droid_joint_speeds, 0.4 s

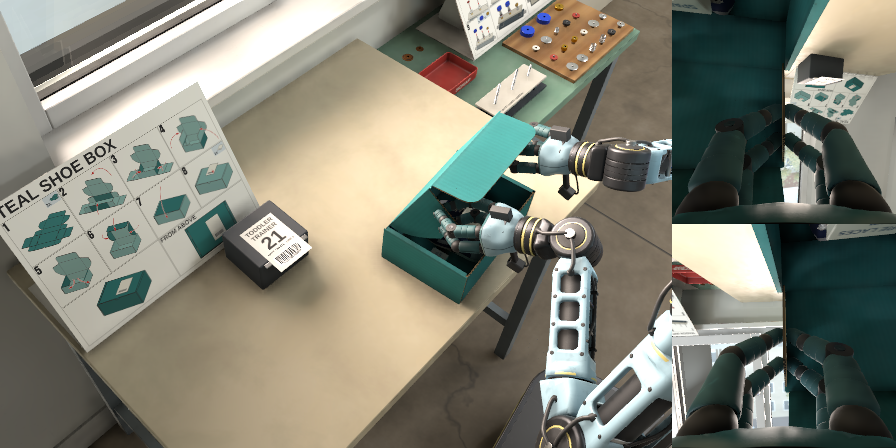R joints 3 30 -53 132 -41 -78 -23, 448 -111 963, 93 -9 -37, 11 99 3, 0, tips 18 -6 130, 19 8 130, -19 8 130, -19 -6 130. L joints 6 33 -54 132 -37 -76 -22, 455 111 961, 93 4 -37, -6 100 -4, 0, tips 18 6 131, 19 -7 130, -19 -7 131, -19 6 130. Torso joints 732. Base. Camera 206 807 1866, 34 -51 -79, -82 -57 1

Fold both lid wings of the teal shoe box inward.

[-0.18, 0.07, -0.28, -0.53, -1.18, 0.21, 0.99, 1.00, 0.000, 0.000, 0.000, 0.000, 0.004, 0.002, 0.000, 0.000, 0.000, 0.000, -0.003, 0.002, -0.22, 0.04, -0.28, -0.53, -1.28, 0.24, 1.00, 1.00, 0.000, 0.000, 0.000, 0.000, -0.005, 0.004, 0.000, 0.000, 0.000, 0.000, 0.000, 0.000, 0.000, 0.000, 0.000, 0.000]
